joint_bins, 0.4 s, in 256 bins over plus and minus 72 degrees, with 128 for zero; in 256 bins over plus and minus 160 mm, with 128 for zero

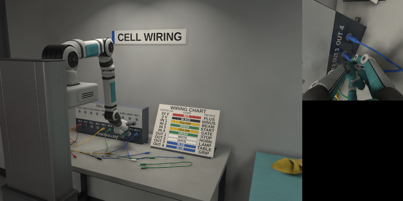R joints -7 75 99 7 -39 -145, 665 55 74, 70 0 -71, -58 58 -57, 16, tips 0 29 98, 5 -2 142, -7 -11 122, -5 4 142, -26 -8 109. Torso joints 953. Base. Camera -719 -782 643, 88 42 -20, 43 -90 1

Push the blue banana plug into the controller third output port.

128 128 127 128 129 128 28 128 128 128 126 128 126 128 128 128 128 128 128 128 128 128 128 128 128 128
